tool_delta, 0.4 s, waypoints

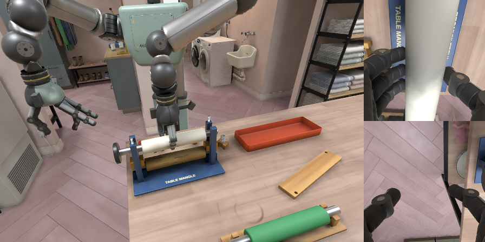R -389 300 487, 0 100 1, 97 0 25, 60, tips 0 -39 144, 23 101 131, 0 38 147, -23 101 131. L -61 397 531, 0 100 -1, 28 -1 -96, 41, tips 0 30 144, 23 -28 146, 0 -28 146, -23 -29 146. Base. Camera 544, -3 52 86, 100 5 0

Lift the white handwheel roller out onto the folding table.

R500500500500500500501t500500500i500502498m500500500r500502498 L506503397500500500485t500469488i500517495m500518495r500519495 B500500500
